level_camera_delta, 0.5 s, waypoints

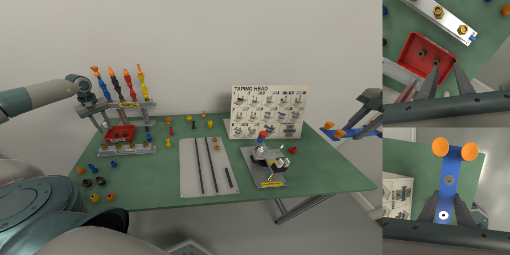R 659 380 387, 0 100 0, 7 0 -100, 37. L -474 495 536, 0 100 0, -70 0 -71, 38. Base. Head 26 42. Camera 578, 0 67 74, 100 0 0

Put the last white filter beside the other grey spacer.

R500499500500500500488 L445492476499360501500 B500500500
